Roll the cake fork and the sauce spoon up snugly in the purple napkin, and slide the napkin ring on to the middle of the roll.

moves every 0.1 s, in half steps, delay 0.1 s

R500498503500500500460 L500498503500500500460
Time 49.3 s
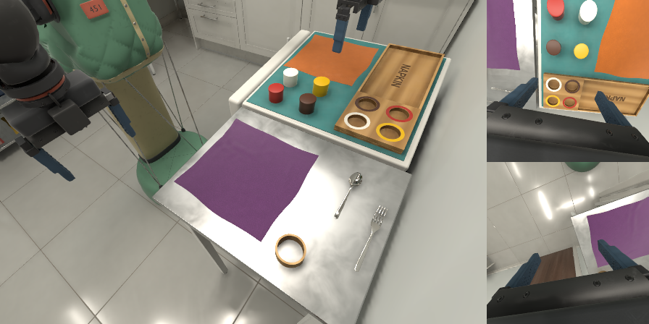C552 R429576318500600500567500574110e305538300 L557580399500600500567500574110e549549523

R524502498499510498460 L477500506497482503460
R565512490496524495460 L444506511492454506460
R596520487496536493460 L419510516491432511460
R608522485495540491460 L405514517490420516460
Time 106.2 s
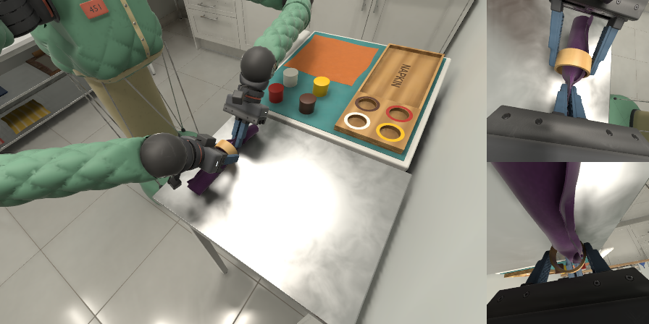C552 R476626355543570556421500561060e332555297 L481628362464581453420500561005e541591507

hold
hold
hold
hold
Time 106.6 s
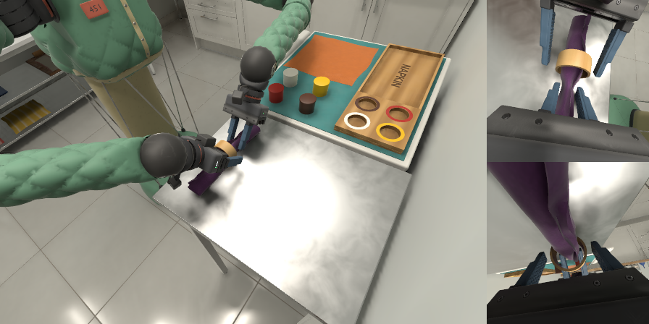C552 R476626355543570556421500561085e332556297 L481628362464581453420500561036e541591507

hold
R497488500 L501488504
R491466492 L502462506
R482442481500500500524 L506436513500500500540
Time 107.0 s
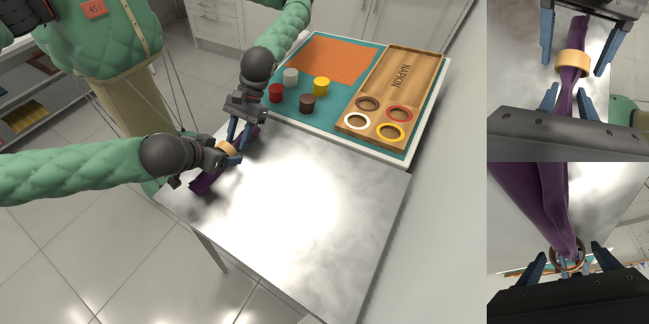C552 R475625354543570556421500561085e332555297 L481627362464581453420500561036e541591507

R471422475 L511420532502500499540
R460414471e460466499 L517414548500500500540
R452408467e450466503 L523408562500500500540e517454551
R448406466 L525410570500500500540
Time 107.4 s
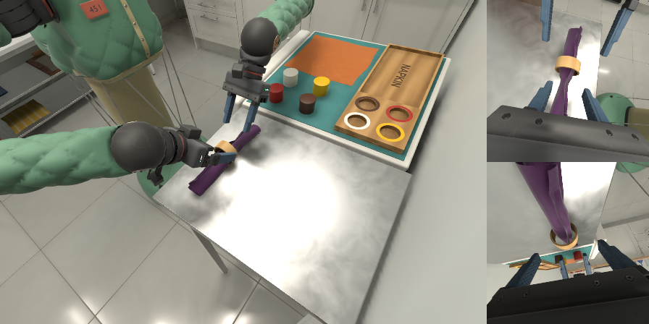C552 R469610349543570556421500561109e322549297 L484612368464581453420500560068e544584512

R442404462 L528408573500500500534
R445414465 L525418568
R455424468 L523426559
R468442477 L517444546
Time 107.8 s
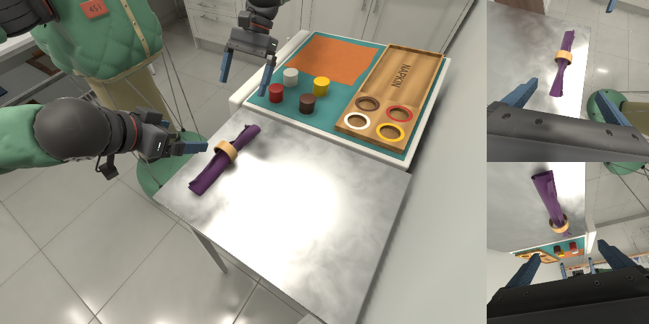C552 R457590340543570556421500561109e307543299 L489593383465581453420500560110e546573526

R485470492 L508472525
hold
L501498502
R500498503
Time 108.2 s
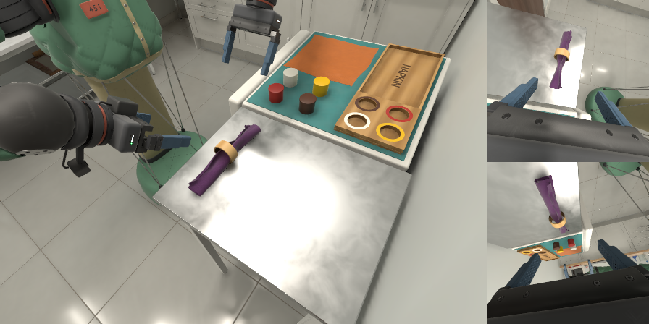C552 R453583337543570556421500561109e303541300 L492586388465581453420500560110e547570532

hold
hold
hold
hold
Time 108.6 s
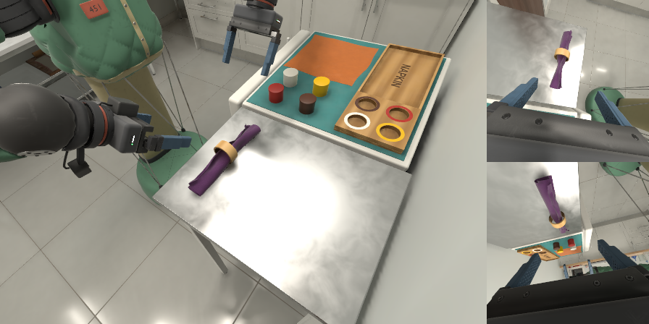C552 R453583337543570557421500561109e302541300 L492586388464581453420500560110e547570532

hold
hold
hold
hold
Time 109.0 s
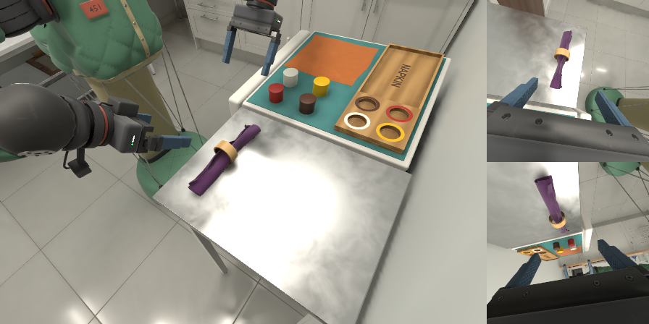C552 R453583337543570557421500561109e303541300 L492586388464581453420500560110e547570532

hold
hold
hold
hold
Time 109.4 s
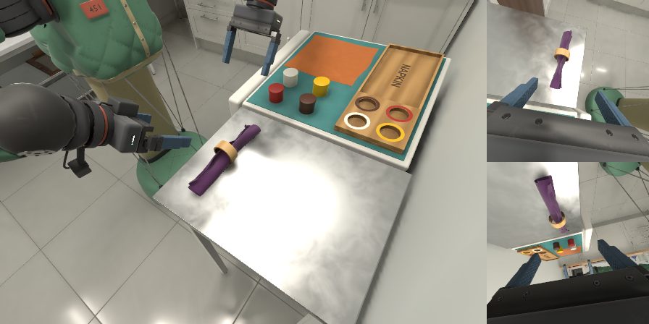C552 R453583337543570557421500561109e303541300 L492586388464581453420500560110e547570532

done
